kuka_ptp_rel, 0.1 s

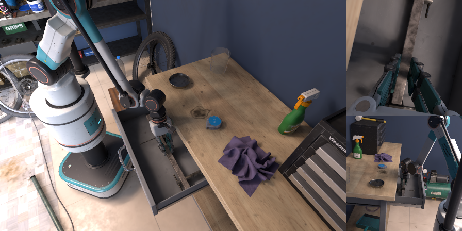R joints 1 40 160 -14 75 45, 592 -71 40, 25 -24 -94, -70 -71 0, 22. Torso joints 20. Camera 783 -531 873, -21 61 -77, 95 32 -1

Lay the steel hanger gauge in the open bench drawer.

PTP_REL {A1 -0.01, A2 0.57, A3 0.40, A4 0.00, A5 0.01, A6 0.01}
GRIP(0.4)
